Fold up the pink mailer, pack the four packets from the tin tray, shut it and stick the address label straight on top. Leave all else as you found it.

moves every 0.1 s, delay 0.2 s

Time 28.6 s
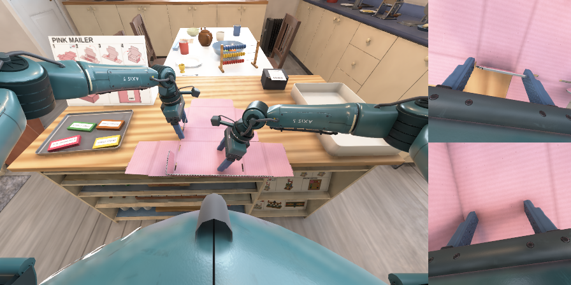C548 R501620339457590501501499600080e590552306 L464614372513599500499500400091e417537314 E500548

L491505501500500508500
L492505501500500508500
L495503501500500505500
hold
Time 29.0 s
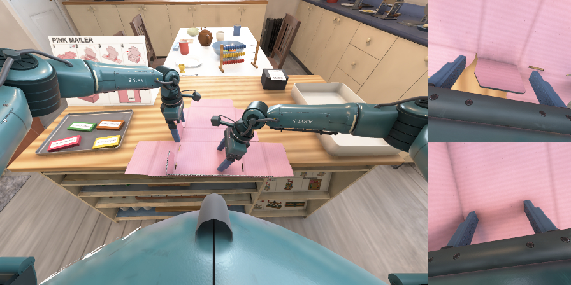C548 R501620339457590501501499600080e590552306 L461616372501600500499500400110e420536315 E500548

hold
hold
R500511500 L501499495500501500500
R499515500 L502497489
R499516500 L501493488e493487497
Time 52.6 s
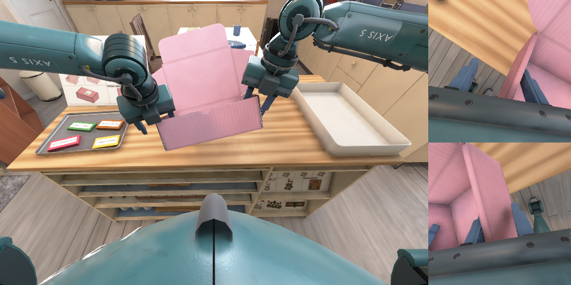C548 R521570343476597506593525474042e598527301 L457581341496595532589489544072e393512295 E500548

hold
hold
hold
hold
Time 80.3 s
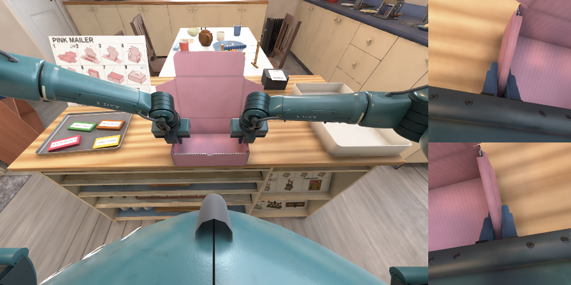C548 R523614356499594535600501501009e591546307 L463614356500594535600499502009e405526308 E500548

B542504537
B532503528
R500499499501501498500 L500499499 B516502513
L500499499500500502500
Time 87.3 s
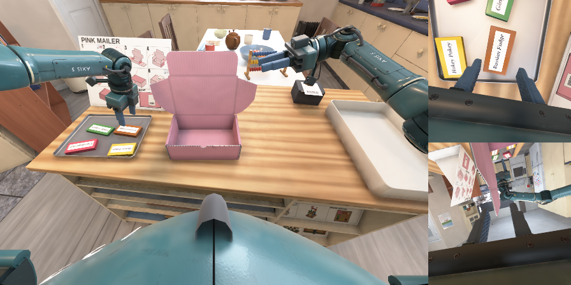C548 R532553376403526500500499400035e597551302 L412603375476597505520500598061e401529306 E500548

L492520501500500500503
L486538501
L486540501500499500500
L491530502
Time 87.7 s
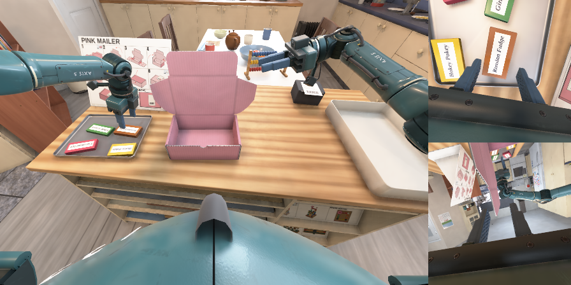C548 R532553376403526500500499400035e597551302 L409611375476597505520500598064e400534306 E500548

L497516501
hold
hold
L500500500500500500474
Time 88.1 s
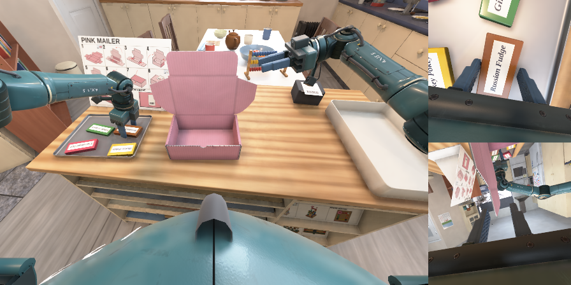C548 R532553376403526500500499400035e597551302 L407620376475597505519500598064e401538307 E500548

hold
hold
hold
L500499500
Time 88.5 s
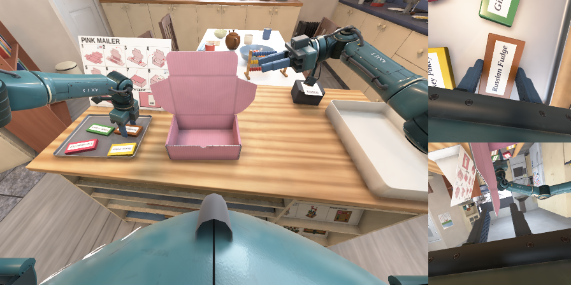C548 R532553376403526500500499400035e597551302 L407620376475597505519500598055e401538307 E500548

L500493500
L500485500
L502473500
L504465499
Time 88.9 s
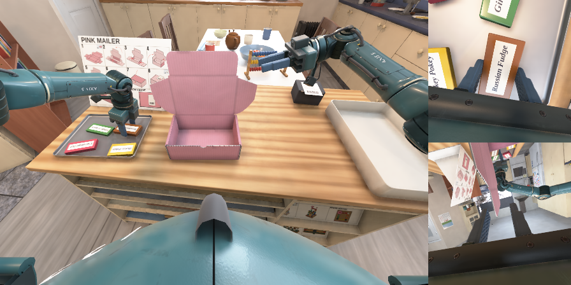C548 R532553375403526500500499400035e597551302 L407616375475597505519500598054e400537306 E500548

L503475499
hold
L500500500
hold
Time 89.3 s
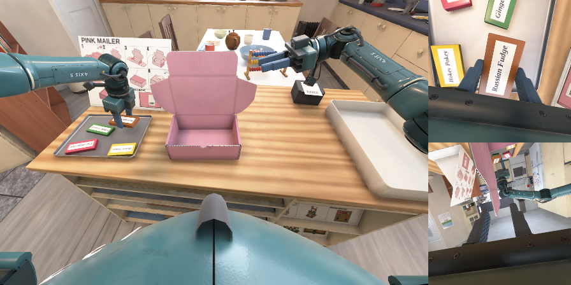C548 R532553376403526500500499400035e597551302 L408607375476597505519500598054e399532305 E500548

hold
hold
L517481492500507500500
L535464484500515500500
L547468478500527500500
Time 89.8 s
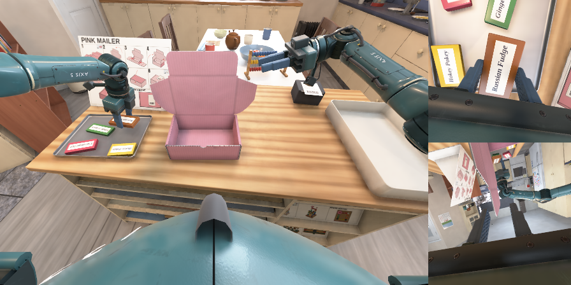C548 R532553375403526500500499400035e597551302 L409606375476597505520500598054e399532305 E500548

L554483474500538500500e496480492
L557491475500542500500
L559491476499542499500
L562493481499539499500
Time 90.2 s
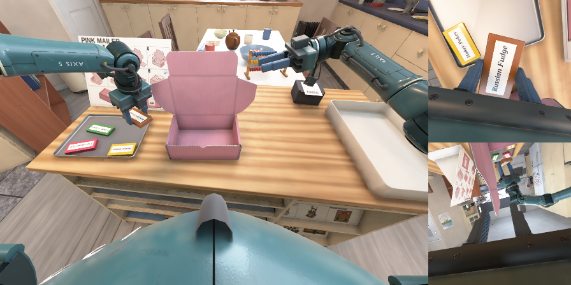C548 R532553376403526500500499400035e597551302 L434594363481596518568499573054e397521301 E500548

L563496487500533500500
L564499495500525500500e534497518
L566500501499520499500e542499520
L566501504499517499500e545503519
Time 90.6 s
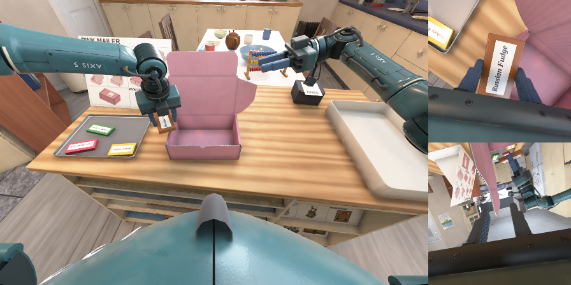C548 R532553376403526500500499400035e597551302 L462592358492596525595500530054e406519306 E500548

L564505505500516499500e547508517
L558515505501515499500e545515515
L549528504501513499500e539521512
L529544503e527526509
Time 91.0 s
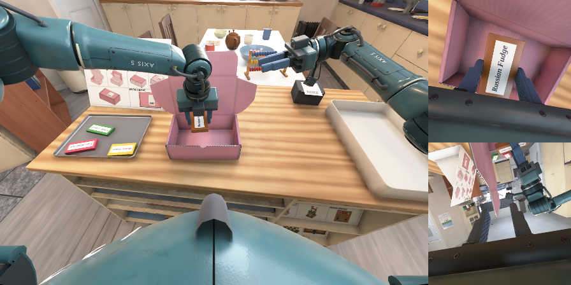C548 R532553376403526500500499400035e597551302 L490595359499597525600500506054e427522314 E500548

L509555502500502500500
R500500500 L500546501
L499529500
L499514500
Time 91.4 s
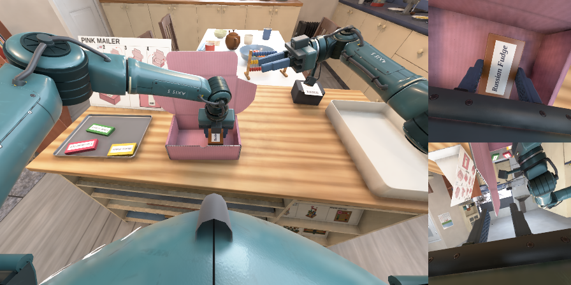C548 R532553375403526500500499400035e597551302 L498613360500597525600500499054e435532316 E500548

L499507500501499499511
L499503500
L499501500500500500500
hold
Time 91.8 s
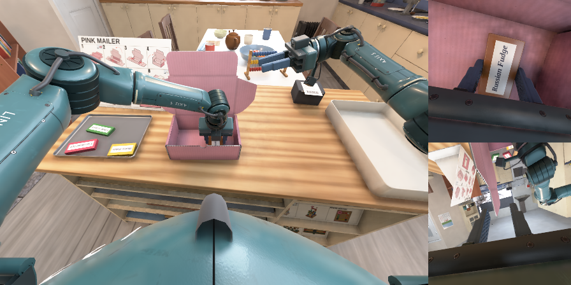C548 R532553375403526500500499400035e597551302 L498619360501596526600499500064e436537317 E500548

L500495500
L499472498
L497448497
L492439496500498500500
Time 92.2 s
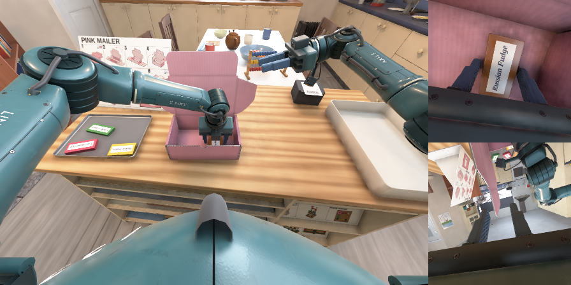C548 R532553375403526500500499400035e597551302 L497614360501597526600499499065e435534316 E500548

L483445495499495501500
L463466496499487501500e472475489
L444487497500480500500e461484487
L435497497500477500500e457492486
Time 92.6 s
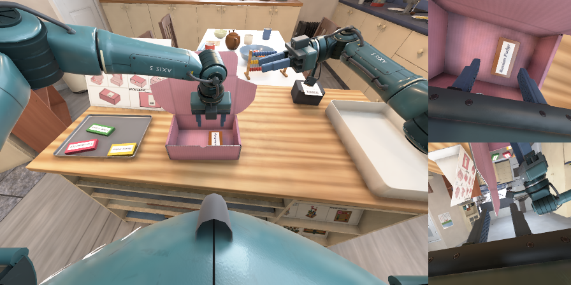C548 R532553376403525500500499400035e597551302 L489592358498597526600499509065e425520313 E500548

L435500497500476501500e458495484
L436503496500477501500e460498482
L436505495499475501500e463500481
L440508495499467500500
